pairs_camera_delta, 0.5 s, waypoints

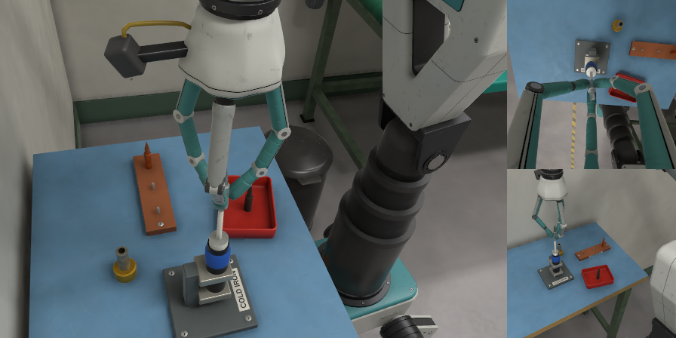R -31 23 464, -10 69 71, 13 -70 70, 7, tips 0 -10 199, 9 5 199, -8 5 199. Camera 565, 10 -70 -71

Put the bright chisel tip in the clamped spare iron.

position x=-2 y=+8 z=+8 rotation rx=-0.1 ry=+0.0 rz=+0.0 grip=-7 thumb thumb_x=+0 thumb_y=+8 thumb_z=-2 index index_x=-12 index_y=-7 index_z=-5 middle middle_x=+12 middle_y=-7 middle_z=-5
